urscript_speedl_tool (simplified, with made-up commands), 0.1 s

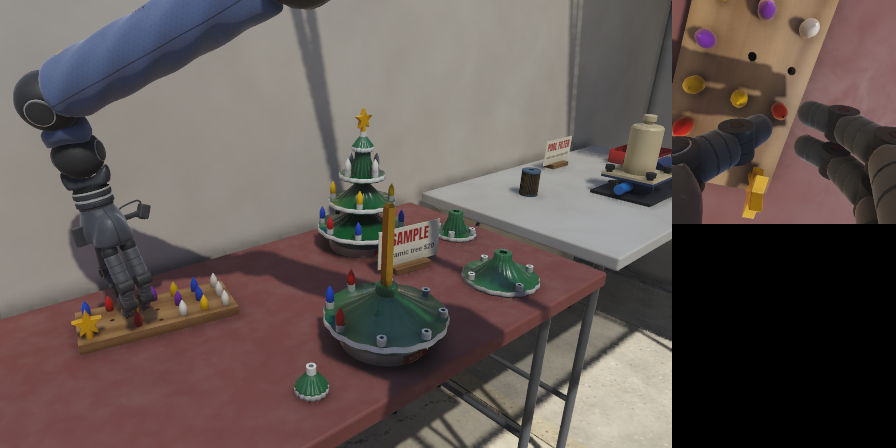R -363 457 786, 18 98 -5, 69 -16 -71, 18, tips 0 -21 177, 15 20 178, -15 19 178. Base. Camera 1268, 0 37 93, 100 0 0

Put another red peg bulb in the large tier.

speedl(in_tool([-0.016, -0.012, 0.077, 0.00, 0.00, 0.00]), a=5)
rq_move(224)
set_thumb([0.000, 0.000, 0.000])
set_index([0.000, 0.000, 0.000])
set_middle([0.000, 0.000, 0.000])
set_base([0.000, 0.000, 0.00])
